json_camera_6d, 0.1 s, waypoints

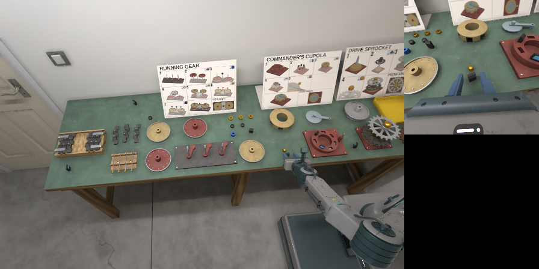R 435 103 1193, 1 -32 95, 100 -3 -2, 39. Base. Camera 1127, -3 -53 -84
{"arm": {"position": [0.435, 0.103, 1.193], "rotation": [-0.032, -0.947, -0.321, 0.999, -0.026, -0.023], "gripper": 0.039}, "base": [0.000, 0.000, 0.000]}

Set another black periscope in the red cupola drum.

{"arm": {"position": [0.435, 0.099, 1.204], "rotation": [-0.004, -0.949, -0.316, 0.999, 0.009, -0.040], "gripper": 0.039}, "base": [0.000, 0.000, 0.000]}
